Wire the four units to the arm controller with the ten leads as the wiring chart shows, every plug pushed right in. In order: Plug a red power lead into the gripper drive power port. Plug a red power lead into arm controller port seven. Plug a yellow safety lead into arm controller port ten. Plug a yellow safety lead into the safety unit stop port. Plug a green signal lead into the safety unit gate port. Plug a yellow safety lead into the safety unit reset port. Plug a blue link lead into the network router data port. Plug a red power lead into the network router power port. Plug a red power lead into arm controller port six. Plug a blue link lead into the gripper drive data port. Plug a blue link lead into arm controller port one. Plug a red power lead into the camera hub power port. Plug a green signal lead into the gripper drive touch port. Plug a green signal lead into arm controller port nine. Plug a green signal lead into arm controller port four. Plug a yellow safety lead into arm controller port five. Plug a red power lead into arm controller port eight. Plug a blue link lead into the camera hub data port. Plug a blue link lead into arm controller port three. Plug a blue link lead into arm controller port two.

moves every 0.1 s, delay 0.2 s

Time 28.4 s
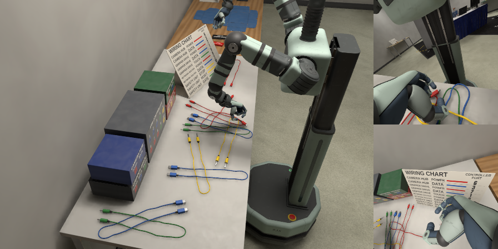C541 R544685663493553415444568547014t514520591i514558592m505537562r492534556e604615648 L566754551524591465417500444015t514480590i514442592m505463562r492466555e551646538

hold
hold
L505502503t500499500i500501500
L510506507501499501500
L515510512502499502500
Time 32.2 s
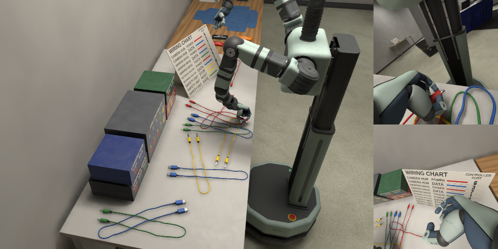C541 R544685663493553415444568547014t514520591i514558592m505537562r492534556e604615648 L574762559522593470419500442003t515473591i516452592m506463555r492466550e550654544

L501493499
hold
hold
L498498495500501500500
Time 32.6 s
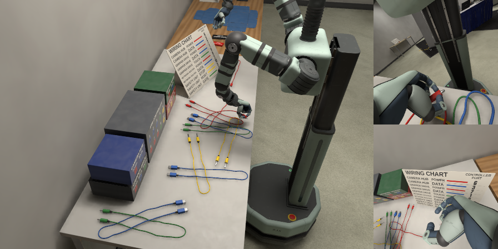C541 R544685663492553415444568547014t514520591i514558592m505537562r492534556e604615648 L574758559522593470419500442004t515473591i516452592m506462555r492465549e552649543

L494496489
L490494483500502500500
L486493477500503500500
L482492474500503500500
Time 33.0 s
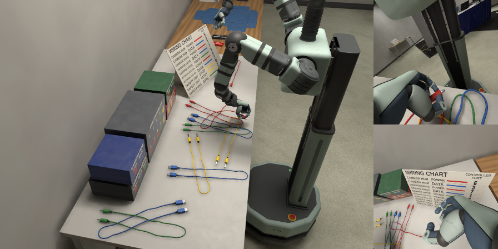C541 R544685663492553415444568547014t514520591i514558592m505537562r492534556e604615648 L571756555522592469418500443004t515473591i516452592m506462555r492465549e552647541

L481491473500503500500
L480493474500503500500
L480497475500503500500
L478500476500503500500
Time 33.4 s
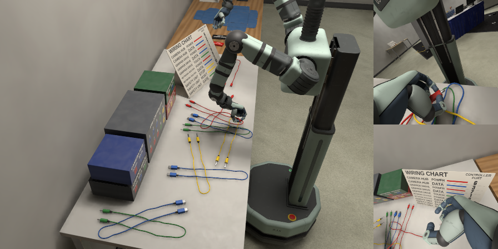C541 R544685663492553415444568547014t514520591i514558592m505537562r492534556e604615648 L564753545521593468415500447004t515473591i516452592m506462555r492465549e551645537

L476502477500503500500
L476503477
L476504477500502500500
L476505478500503501500
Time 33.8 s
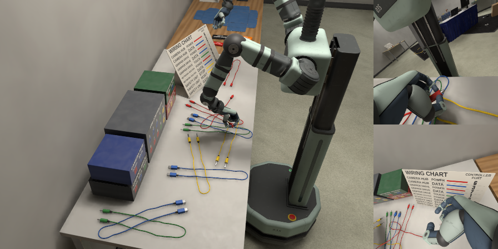C541 R544685663492553415444568547014t514520591i514558592m505537562r492534556e604615648 L552753533519593468413501450004t515473591i516452592m506462555r492465549e548648531

L477507478500503501500
L477510479
L478512480500501500500
L479514481
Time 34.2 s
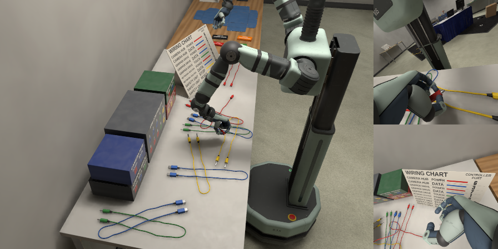C541 R544685663492553415444568547014t514520591i514558592m505537562r492534556e604615648 L542756525518593467411500453004t515473591i516452592m506462555r492465549e546652528

L481515483500501500500
L486515487
L491514491
L495513495
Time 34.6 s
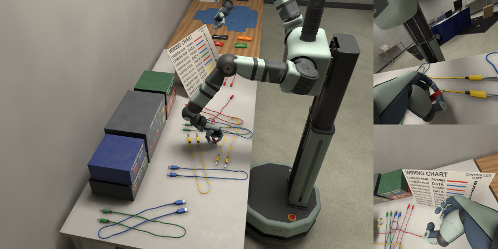C541 R544685663492553415444568547014t514520591i514558592m505537562r492534556e604615648 L533763517518593467411501454004t515473591i516452592m506462555r492465549e543662522

L498512497
L500509498
L501506499
hold
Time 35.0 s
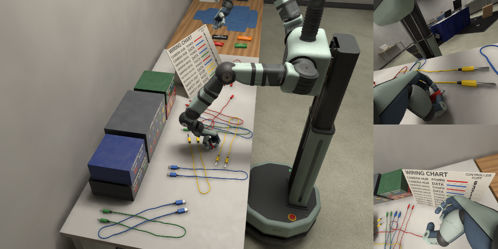C541 R544685663492553415444568547014t514520591i514558592m505537562r492534556e605614648 L531769515518593467411501455004t515473591i516452592m506462555r492465549e541669519

L501500499
hold
hold
L501501500
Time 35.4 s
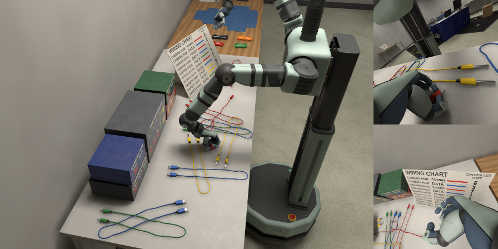C541 R544685663492553415444568547014t514520591i514558592m505537562r492534556e604614648 L530770515518593467411501455004t515473591i516452592m506462555r492465549e541671519

L501502500t501497498i500503499
Lt500499500i500501500
Lt500501500i500499500
hold
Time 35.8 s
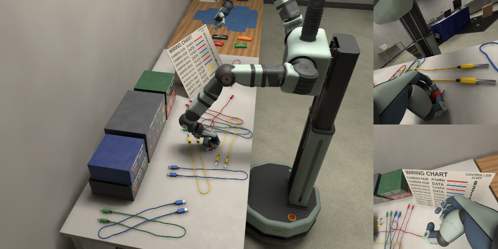C541 R544685663493553415444568547014t514520591i514558592m505537562r492534556e604615648 L530770515518593467411501455004t515473591i516452592m506462555r492465549e541672519

Lt500501500i500499500
Lt500502500i500499500
Lt500504500i500497500
Lt499506500i499492499m500501502r500501502
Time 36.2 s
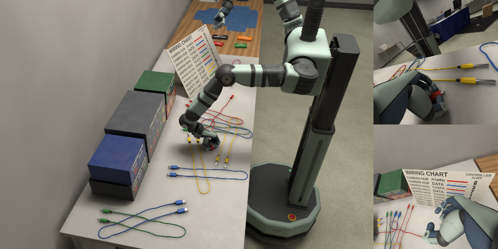C541 R544685663492553415444568547014t514520591i514558592m505537562r492534556e604615648 L530770515518593467411501455005t515474591i516451592m506462555r492465549e541672519

Lt499506500i498491499m500501504r500501504
Lm500500505r500501505
Lt500501500i499497500m500500505r500500504
Lt500499500
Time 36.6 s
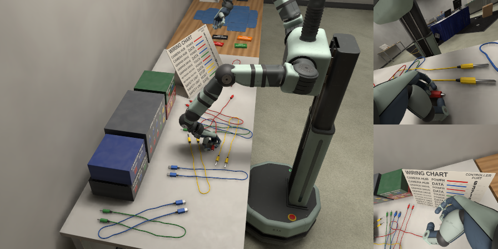C541 R544685663492553415444568547014t514520591i514558592m505537562r492534556e604615648 L530770515518593467411501455015t514481591i514442591m506463557r492466552e541672519

L501499499t500498500i500501500m500500503r500500502
L501494499t500498499i500502499m500500501r500500501
L501488499t500499500i500501500
L501482500
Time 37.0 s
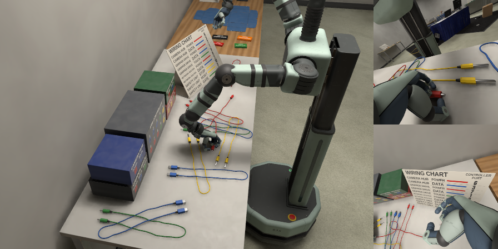C541 R544685663492553415444568547014t514520591i514558592m505537562r492534556e604615648 L530770515518593467411501455016t514480591i514441591m506463562r492466555e541672519

L501476500
L502474499
L501475499
L501480499
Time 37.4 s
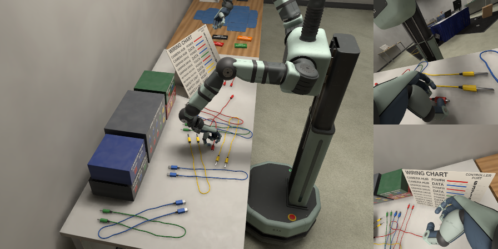C541 R544685663493553415444568547014t514520591i514558592m505537562r492534556e604614648 L530760515517593467411500455015t514480591i514442591m506463562r492466555e542662520

L501486499
L501493500
hold
hold
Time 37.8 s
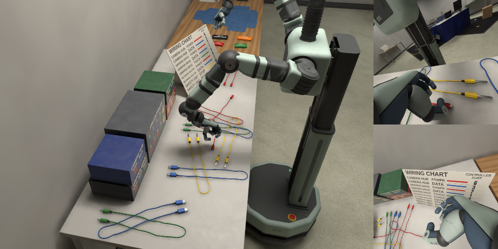C541 R544685663492553415444568547014t514520591i514558592m505537562r492534556e604615648 L530754515517593467411500455015t514480591i514442591m506463562r492466555e543657520

hold
L500498500500497500500
L499496502499494500500
L497495504499489500500
L496493506499485500500
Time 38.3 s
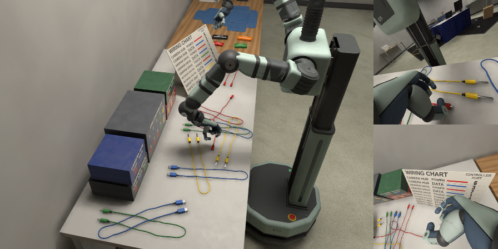C541 R544685663493553415444568547014t514520591i514558592m505537562r492534556e604615648 L530753515518593467412501453015t514480591i514442591m506463562r492466555e543656519

L495492506499483500500
L495492507500482499500
L495492508500482499500
L495492508499482499500
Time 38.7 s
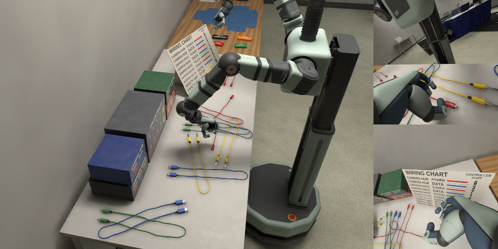C541 R544685663493553415444568547014t514520591i514558592m505537562r492534556e604615648 L528750518525592470424500436015t514480591i514442591m506463562r492466555e543656511

L495493508499482499500
L495493507499481500500
L495493507500482500500
L495494508500482499500
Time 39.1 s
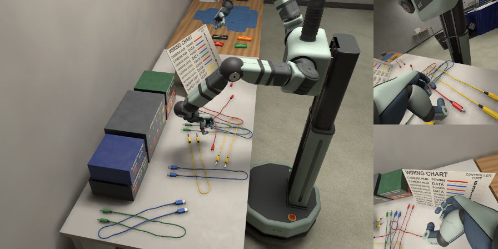C541 R544685663492553415444568547014t514520591i514558592m505537562r492534556e604615648 L526747522535591478447500415015t514480591i514442591m506463562r492466555e545655500

L495495508499482499500
L495494508500482499500
L495494508500482499500
L495495508500482499500
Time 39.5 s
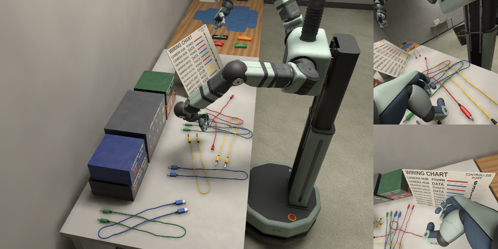C541 R544685663492553415444568547014t514520591i514558592m505537562r492534556e604615648 L523745526541590487470500405015t514480591i514442591m506463562r492466555e546655495

L495495508500482499500
L496495508500482499500e507500483
L495496508500482500500
L495496508500482500500
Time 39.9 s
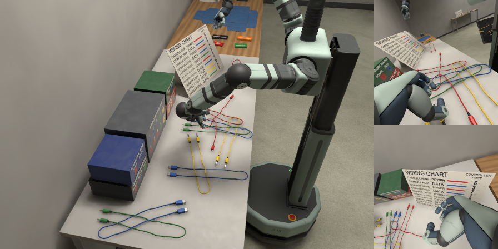C541 R544685663493553415444568547014t514520591i514558592m505537562r492534556e604615648 L521742530544590499498500400015t514480591i514442591m506463562r492466555e549654488

L495496508500482499500
L495496509500482499500
L495496508500482499500
L495496508501482499500
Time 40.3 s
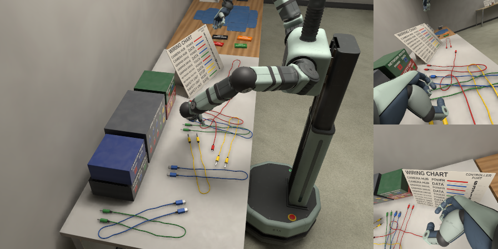C541 R544685663493553415444568547014t514520591i514558592m505537562r492534556e604615648 L518740535544589513529500404015t514480591i514442591m506463562r492466555e553653480

L496496509501482500500
L496497509500481500500
L495497508500482499500
L495497508501482499500
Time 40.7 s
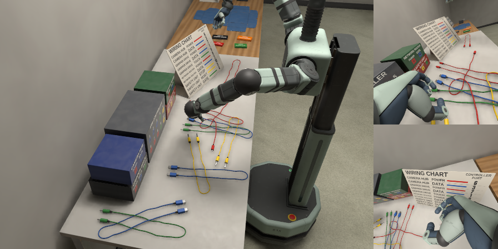C541 R544685663493553415444568547014t514520591i514558592m505537562r492534556e604615648 L515739539540588526555500416015t514480591i514442591m506463562r492466555e555652476

L495497509501482500500
L495497509500482500500
L496498508500482500500
L496498509501482500500
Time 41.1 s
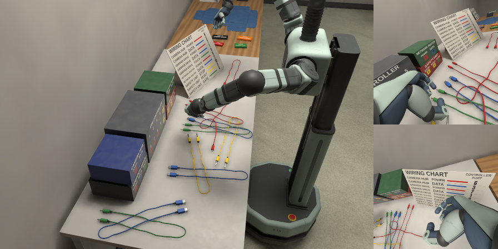C541 R544685663493553415444568547014t514520591i514558592m505537562r492534556e604615648 L512738543533587536573500432015t514480591i514442591m506463562r492466555e557652474

L495497509501482500500
L495497508501482500500
L496497509501482500500
L496498509501482500500
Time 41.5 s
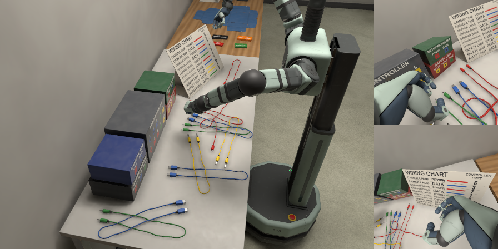C541 R544685663493553415444568547014t514520591i514558592m505537562r492534556e604615648 L509737547522587545589500455015t514480591i514442591m506463562r492466555e557651473

L496498509501482500500
L496498509501482500500e493499512
L496498508501482500500e492499514
L496498508500482501500e491497519
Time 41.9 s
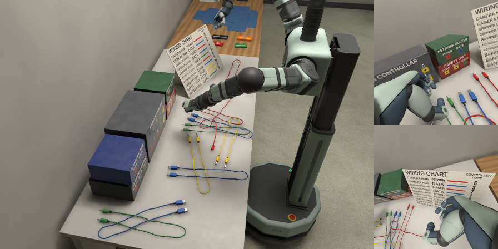C541 R544685663493553415444568547014t514520591i514558592m505537562r492534556e604615648 L506736551509585551598500482015t514480591i514442591m506463562r492466555e556650476

L495497509500482501500
L495497509501482500500
L496497509501482501500
L496497509501482501500
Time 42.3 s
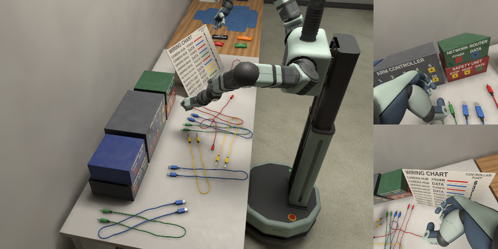C541 R544685663492553415444568548014t514520591i514558592m505537562r492534556e604615648 L503736555495585553600500510015t514480591i514442591m506463562r492466555e552649484

L496498509501482500500
L495497509501481501500
L495497508501481501500
L496497508501481501500
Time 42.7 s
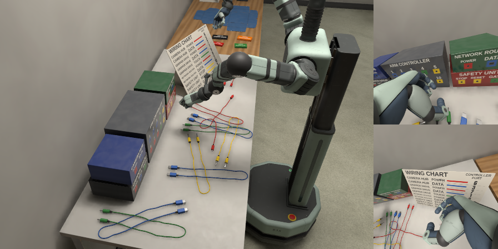C541 R544685663492553415444568547014t514520591i514558592m505537562r492534556e604615648 L501735559480584551593500537015t514480591i514442591m506463562r492466555e548647498

L496497508501481501500
L496497507501482501500
L496497507500482501500
L496497507500483501500
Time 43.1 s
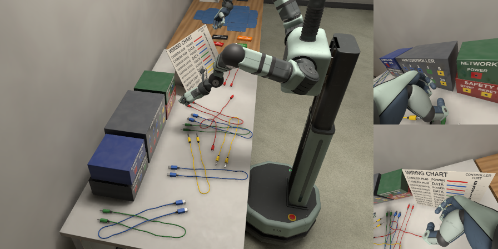C541 R544685663492553415444568547014t514520591i514558592m505537562r492534556e604615648 L498734563465583544579500562015t514480591i514442591m506463562r492466555e546648515

L497498505501487501500e504503528
L499499503501492501500e504501520
L500498500500496500500
hold
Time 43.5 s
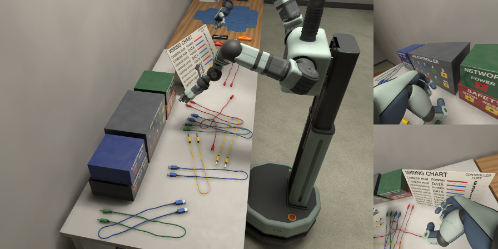C541 R544685663492553415444568547014t514520591i514558592m505537562r492534556e604614648 L495733566455582535562500579015t514480591i514442591m506463562r492466555e547650529

hold
hold
hold
B499494500
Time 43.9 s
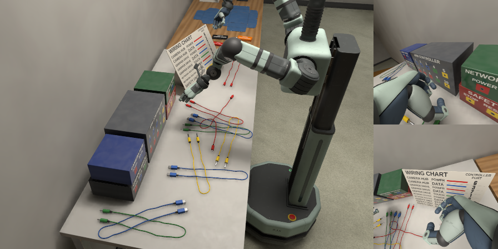C541 R544685663492553415444568547014t514520591i514558592m505537562r492534556e604614648 L495732567454582534559500581015t514480591i514442591m506463562r492466555e547650531

B496483500
B493471500
B490462500
B489454500
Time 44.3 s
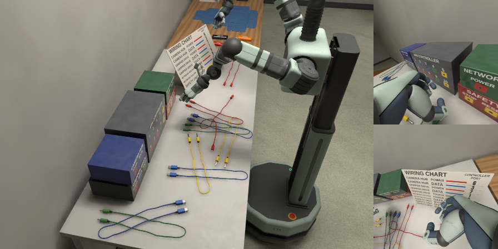C541 R545684665493553416444568548014t514520591i514558592m505537562r492534556e606615651 L496733568454582534559499581015t514480591i514442591m506463562r492466555e549650534

B488449499
B487446500
B487448500
B488451500
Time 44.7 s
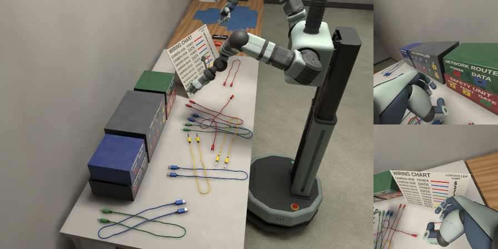C541 R555684685492553415444568548014t514520591i514558592m505537562r492534556e615614669 L506732588454582534559500581015t514480591i514442591m506463562r492466555e558650553

B490457500
B492465500
B494475500
B497487500
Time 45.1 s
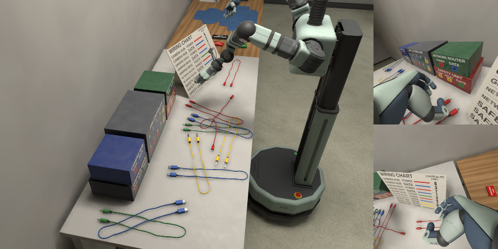C541 R565685705492553415444568547014t514520591i514558592m505537562r492534556e624614689 L515732609454582534559500581015t514480591i514442591m506463562r492466555e567650573

hold
hold
hold
hold
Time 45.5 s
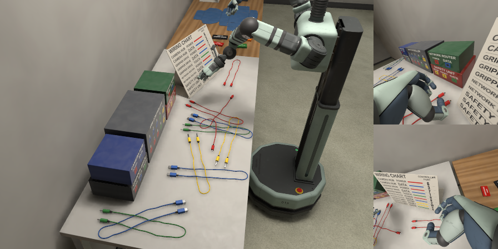C541 R568685712492553415444568547014t514520591i514558592m505537562r492534556e627614695 L518732615454582534559500581015t514480591i514442591m506463562r492466555e570650579

hold
hold
hold
hold
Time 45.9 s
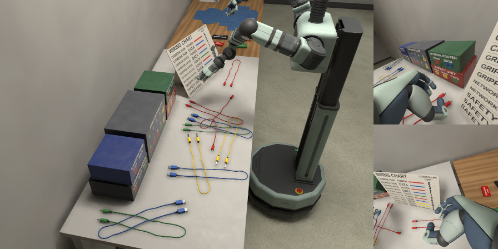C541 R567685711492553415444568547014t514520591i514558592m505537562r492534556e628615696 L518732615454582534559500581015t514480591i514442591m506463562r492466555e570650579

hold
hold
L501505500
L502513500e500507509
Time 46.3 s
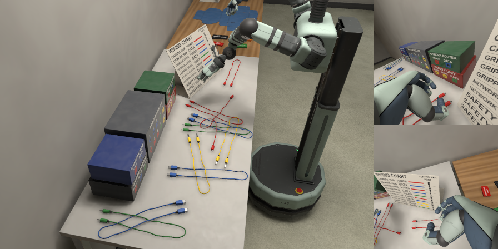C541 R567685711492553415444568547014t514520591i514558592m505537562r492534556e628614696 L518732614454582534559500581015t514480591i514442591m506463562r492466555e570650579

L501523499e501510514
L500531499
L501534499
L501532499
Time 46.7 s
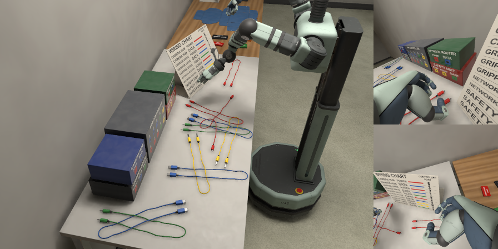C541 R568685711492553415444568547014t514520591i514558592m505537562r492534556e628615696 L518738615454582534559500581015t514480591i514442591m506463562r492466555e570652583

L501523499
L502513499
L502506499
hold
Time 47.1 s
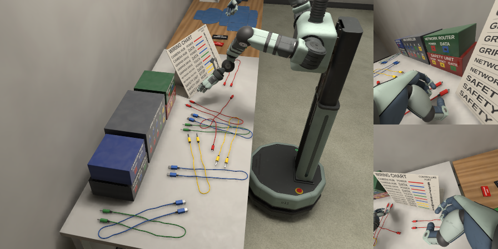C541 R567685711492553415444568547014t514520591i514558592m505537562r492534556e628615696 L518752615454582534559500581015t514480591i514442591m506463562r492466555e569662586

hold
hold
L496504494
L491510489t500497499i500503499m500500499r500500499
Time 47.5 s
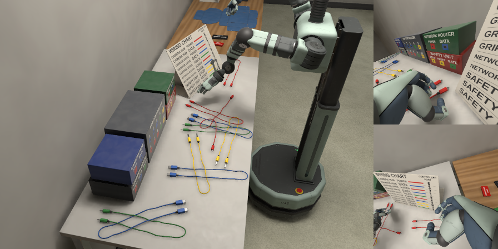C541 R567685711492553415444568547014t514520591i514558592m505537562r492534556e628615696 L518754615454582534559500581015t514480591i514442591m506463562r492466555e569664587

L487517484t500499500i500501500m499500500r499500500
L485521482t500499500i500502500r499500500
L488522486t501496499i501504499m500500499r500500499
L494521492t501500500i500500501m500500501r501500500
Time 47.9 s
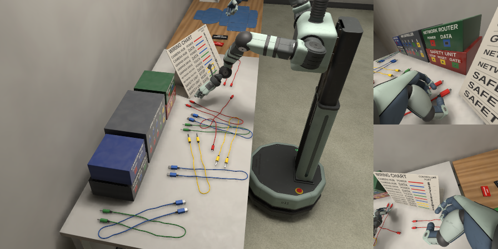C541 R567685711492553415444568547014t514520591i514558592m505537562r492534556e628615696 L513760610454582534559500581012t514478590i514443591m505463562r491466555e568667584

L499518496t500501500
L501514498m500500501r500500501
L501509499i500499500
L501505499
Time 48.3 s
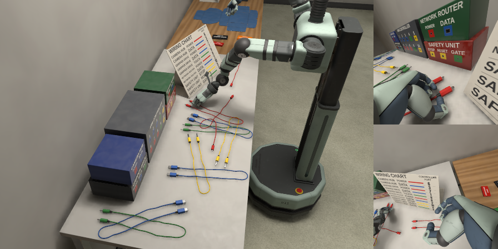C541 R567685711492553415444568547014t514520591i514558592m505537562r492534556e628615696 L510769607454582534559500581011t514478590i515444592m505463562r492466555e567674583

L501502499
hold
hold
L501500499
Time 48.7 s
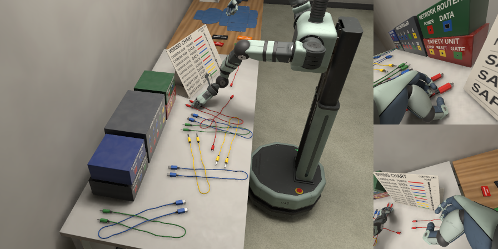C541 R567685711492553415444568547014t514520591i514558592m505537562r492534556e628615696 L510771607454582534559500581012t514478590i515443592m505463562r492466555e568677584

L501501499
L501501499
hold
hold
L501499499i499500500
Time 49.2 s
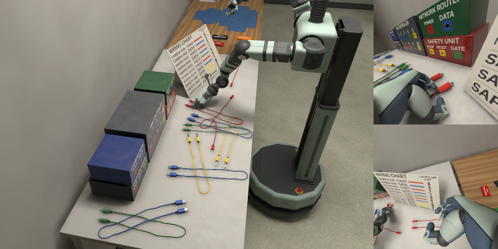C541 R567685711492553415444568547014t514520591i514558592m505537562r492534556e628615696 L511771607454582534559500581012t514478590i515443592m505463562r492466555e568677584

L501498499t500499501i500502500
Lt500495500i500505500
hold
Li500505500
Li501505500
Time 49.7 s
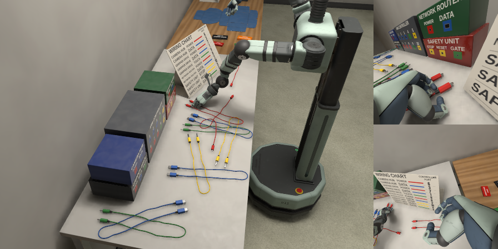C541 R567685711492553415444568547014t514520591i514558592m505537562r492534556e628615696 L511771607454582534559500581007t514475590i515447592m505463562r492466555e568677584

Lt500499500i500505500
Lt500498501i500505500
Lt500498500i500505499
Lt500496500i501506499
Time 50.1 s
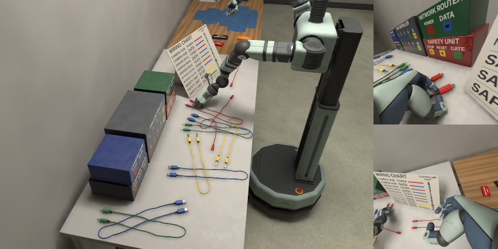C541 R567685711492553415444568547014t514520591i514558592m505537562r492534556e628615696 L511771607454582534559500581003t514473590i515452592m505464562r492466555e568677584

Lt500500499i500501499
Lt501496498i501504498m500500499r500500499
Lt501492496i501508495m500500497r500500497
Lt501490495i502510494
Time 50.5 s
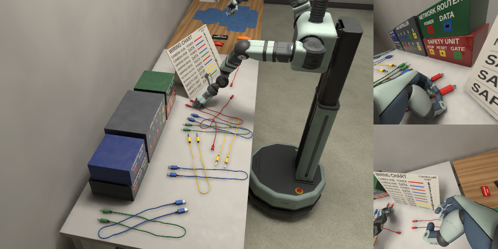C541 R567685711492553415444568547014t514520591i514558592m505537562r492534556e628615696 L511771607454582534559500581000t514471590i516455592m505464562r492466555e568677584

L501498499i502509495m500500497
L501496499m500500497r500500498
L501492499t501490495r500500498
L501488499t501493497i501507496m500500497r500500498
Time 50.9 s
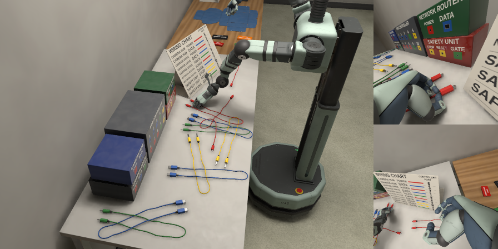C541 R567685711492553415444568547014t514520591i514558592m505537562r492534556e628615696 L511770607454582534559500581000t514471590i516456592m505463559r492466553e568677584

L500484498t501495498i501504498r500500498
L500482499m500500498r500500498
L500484499m500500498r500499498
L501488499i501505497m500499498
